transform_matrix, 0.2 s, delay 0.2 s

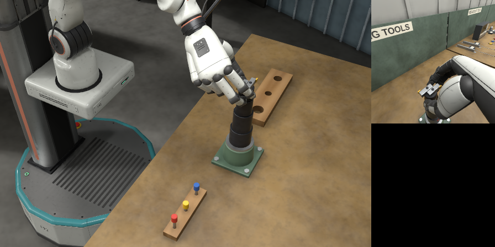R 739 -107 267, 52 30 -80, 50 -87 0, 31, tips 21 39 176, 34 91 178, 8 91 177, -14 61 79, -31 60 72. Base. Camera 1048 -981 1043, -34 62 -70, 88 48 0
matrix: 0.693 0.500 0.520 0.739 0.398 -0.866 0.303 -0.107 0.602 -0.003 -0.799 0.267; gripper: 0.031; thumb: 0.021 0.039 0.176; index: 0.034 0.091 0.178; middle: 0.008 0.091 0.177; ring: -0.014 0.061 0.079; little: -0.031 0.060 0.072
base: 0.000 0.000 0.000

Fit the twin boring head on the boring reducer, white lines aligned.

matrix: 0.693 0.500 0.519 0.739 0.397 -0.866 0.304 -0.107 0.601 -0.005 -0.799 0.267; gripper: 0.045; thumb: 0.021 0.031 0.176; index: 0.034 0.100 0.178; middle: 0.008 0.100 0.177; ring: -0.014 0.060 0.081; little: -0.031 0.059 0.074
